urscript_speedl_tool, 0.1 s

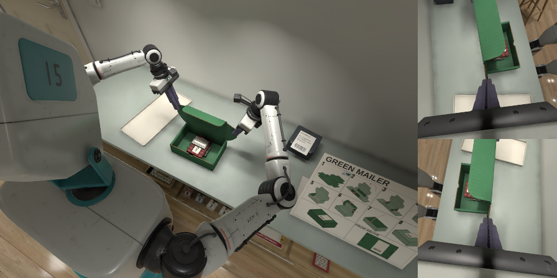R 128 815 590, -28 94 18, 51 -2 86, 2. L -130 814 731, 29 95 -15, -49 1 -87, 2. Base. Camera 1776, 1 83 56, 100 -2 0

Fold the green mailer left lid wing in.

speedl(in_tool([0.006, -0.044, 0.002, -0.38, 0.04, 0.92]), a=5) # right
rq_move(255) # right
speedl(in_tool([0.004, 0.053, 0.000, 0.35, -0.02, -1.02]), a=5) # left
rq_move(254) # left
set_base([0.000, 0.000, 0.00])
